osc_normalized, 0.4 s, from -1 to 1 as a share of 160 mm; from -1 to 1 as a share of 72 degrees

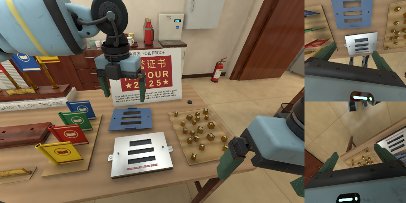R 334 -148 222, 0 0 -100, 0 100 0, 110. L 508 169 232, 0 0 -100, 0 -100 0, 110. Base. Head 12 38. Camera 221 18 450, 77 16 -62, 20 -98 0

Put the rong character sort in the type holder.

[0.000, 0.000, 0.000, 0.000, 0.000, 0.000, -1.00, 0.000, 0.000, 0.000, 0.000, 0.000, 0.000, -1.00, 0.196, -0.258, 0.178, 0.000, 0.000]
